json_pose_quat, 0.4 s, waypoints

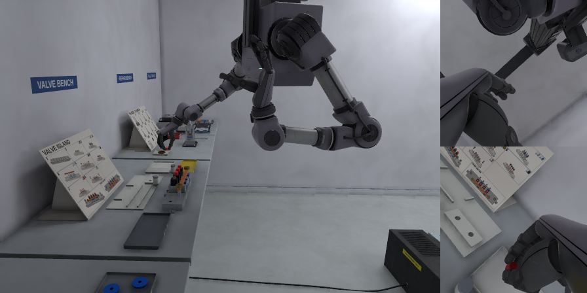R 349 -546 139, 0 -1 -100, 100 1 0, 8, tips 15 35 124, 21 56 125, 5 60 125, -12 43 56, -28 40 51. L 244 277 573, 76 -17 62, 61 -13 -78, 96, tips 15 12 123, 26 -105 124, 5 -106 125, -16 -106 122, -40 -102 103. Base. Camera 520 1078 545, -27 -93 -24, -96 27 1
{"right": {"position": [0.349, -0.546, 0.139], "rotation": [0.002, 0.704, 0.710, -0.002], "gripper": 0.008, "thumb": [0.015, 0.035, 0.124], "index": [0.021, 0.056, 0.125], "middle": [0.005, 0.060, 0.125], "ring": [-0.012, 0.043, 0.056], "little": [-0.028, 0.040, 0.051]}, "left": {"position": [0.244, 0.277, 0.573], "rotation": [0.563, -0.270, 0.340, -0.703], "gripper": 0.096, "thumb": [0.015, 0.012, 0.123], "index": [0.026, -0.105, 0.124], "middle": [0.005, -0.106, 0.125], "ring": [-0.016, -0.106, 0.122], "little": [-0.040, -0.102, 0.103]}, "base": [0.000, 0.000, 0.000]}

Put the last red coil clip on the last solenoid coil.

{"right": {"position": [0.351, -0.421, 0.138], "rotation": [-0.001, 0.530, 0.848, 0.000], "gripper": 0.000, "thumb": [0.016, 0.048, 0.120], "index": [0.021, 0.051, 0.123], "middle": [0.005, 0.054, 0.122], "little": [-0.027, 0.040, 0.051]}}
